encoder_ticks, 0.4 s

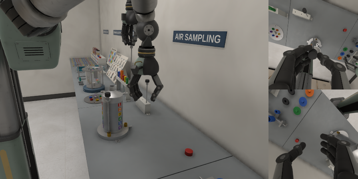R joints 120 55 -120 131 -76 10 28, 411 -262 296, 1 0 -100, -70 71 -1, 42, tips 0 -31 145, 23 29 147, 0 29 147, -23 28 146. L joints 138 16 -113 105 -71 42 -80, 465 47 471, 0 1 -100, 23 -97 -1, 22, tips 0 19 145, 23 -12 145, 0 -20 147, -23 -14 145. Torso joints 855. Base. Camera 152 -817 527, 34 88 -32, 93 -36 2
3418,2670,687,3536,1187,2156,2370,42,0,-31,145,23,29,147,0,29,147,-23,28,146,3613,2228,768,3244,1244,2522,1141,22,0,19,145,23,-12,145,0,-20,147,-23,-14,145,855,0,0,2048

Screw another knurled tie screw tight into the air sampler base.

3417,2668,687,3534,1187,2157,2370,42,0,-31,145,23,29,147,0,29,147,-23,29,146,3613,2186,845,3280,1254,2532,1217,6,0,13,143,23,-12,145,0,-10,145,-23,-13,145,855,0,0,2048
